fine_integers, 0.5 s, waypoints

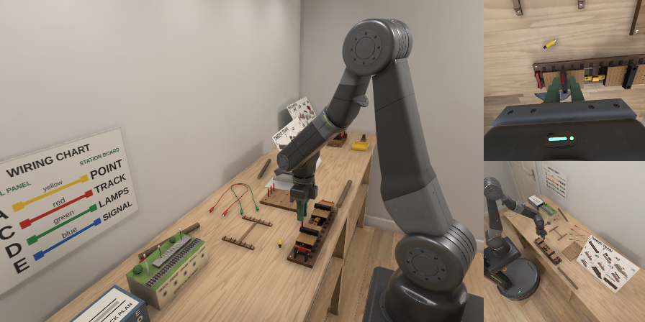R 407 -180 121, 0 0 -100, 1 -100 0, 20. Base. Camera 149 589 651, 49 -79 -38, -86 -51 -6
40657,-18028,12122,-31415,-129,-41,2047,0,0,0

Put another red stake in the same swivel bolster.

48344,-25093,14122,-31446,-124,80,2047,11,4,-6
